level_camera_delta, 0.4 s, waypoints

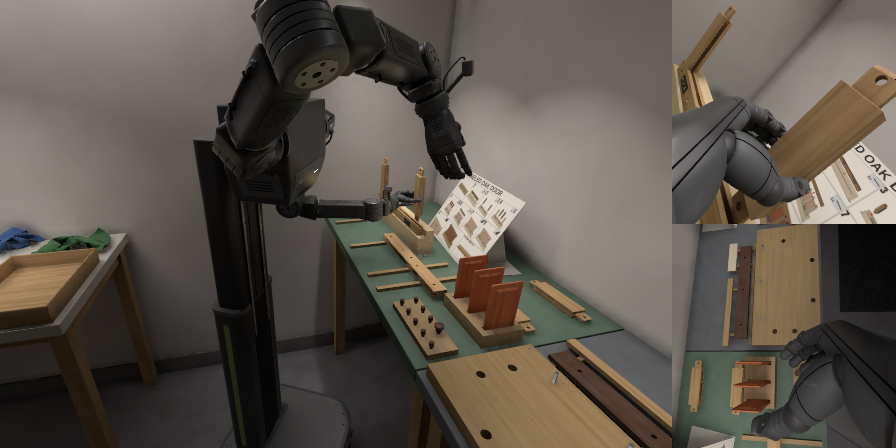R 261 158 713, 60 62 50, -5 65 -76, 63, tips 13 1 104, 18 77 106, 3 77 106, -10 77 102, -23 78 90. L 303 430 1253, 100 5 3, 3 5 -100, 38, tips 13 -14 104, 18 -64 105, 4 -65 105, -10 -66 102, -22 -61 92. Base. Camera 640, 0 39 92, 100 0 0

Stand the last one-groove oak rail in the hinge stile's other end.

R500500500t500499500i500500500m500501500r500501500l500499501 L501508500498493501485t502466488i500517496m500510497r501506499l500500500 B500500500
